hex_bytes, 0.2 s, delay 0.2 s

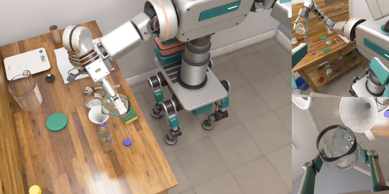R -99 840 569, 48 71 -52, -28 68 68, 80. L 500 678 899, -95 31 8, 19 32 93, 144. Camera 2018, -1 81 59, 100 1 0

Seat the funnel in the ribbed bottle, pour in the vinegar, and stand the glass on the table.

8097FD7F181478D84D865800800801800800800000
